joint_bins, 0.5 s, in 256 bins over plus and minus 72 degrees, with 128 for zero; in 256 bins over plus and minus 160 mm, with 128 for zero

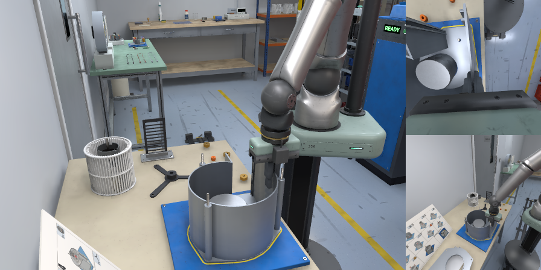R joints 1 26 -27 123 21 35 -64, 421 -171 128, 1 -1 -100, -37 93 -1, 3. Torso joints 568. Base. Camera 1137 -239 586, -90 -13 -42, -13 99 -2

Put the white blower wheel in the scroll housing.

131 129 130 127 130 130 125 58 128 128 128 128
